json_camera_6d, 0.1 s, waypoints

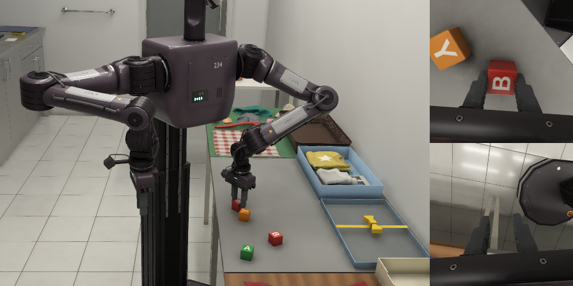R -205 182 1412, -4 93 37, -32 -36 87, 30. L 88 219 1846, -4 93 37, -68 -29 67, 34. Base. Camera 1705, 4 -93 -37
{"right": {"position": [-0.205, 0.182, 1.412], "rotation": [-0.945, 0.083, -0.316, -0.324, -0.360, 0.875], "gripper": 0.030}, "left": {"position": [0.088, 0.219, 1.846], "rotation": [-0.728, 0.224, -0.648, -0.684, -0.292, 0.668], "gripper": 0.034}, "base": [0.000, 0.000, 0.000]}

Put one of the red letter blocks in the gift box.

{"right": {"position": [-0.206, 0.182, 1.412], "rotation": [-0.942, 0.088, -0.323, -0.333, -0.349, 0.876], "gripper": 0.030}, "left": {"position": [0.090, 0.213, 1.844], "rotation": [-0.730, 0.221, -0.647, -0.682, -0.296, 0.669], "gripper": 0.029}, "base": [0.000, 0.000, 0.000]}
